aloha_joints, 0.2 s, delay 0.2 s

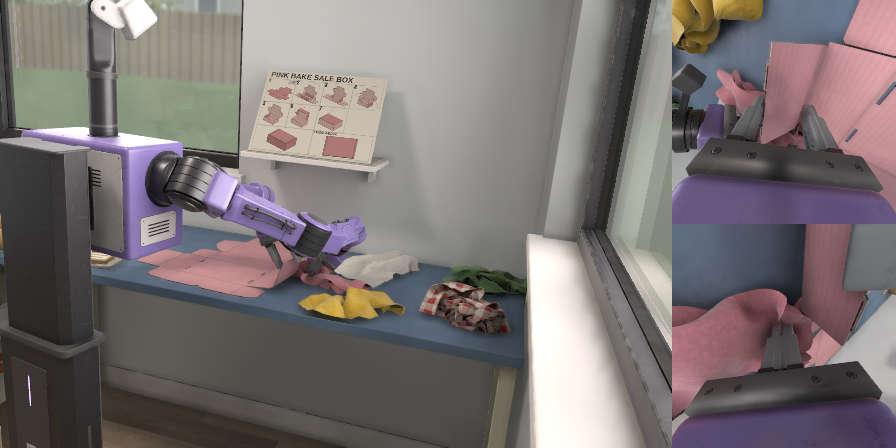R joints 54 43 119 60 -48 -82 14, 611 -249 26, 10 66 -75, -21 75 63, 3. L joints 79 -9 83 59 -79 -61 92, 521 -221 74, 15 -45 -88, -9 88 -47, 55. Torso joints 757. Base. Camera -895 -1071 629, 87 43 -25, 46 -89 7
[1.383, -0.164, 1.456, 1.023, -1.372, -1.066, 1.605, 0.58, 0.950, 0.752, 2.085, 1.039, -0.843, -1.436, 0.244, 0.03, 0.757, 0.000, 0.000, 0.000]

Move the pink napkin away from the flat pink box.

[1.382, -0.311, 1.433, 0.824, -1.312, -1.178, 1.581, 0.58, 0.950, 0.752, 2.085, 1.038, -0.842, -1.436, 0.244, 0.00, 0.757, 0.000, 0.000, 0.000]
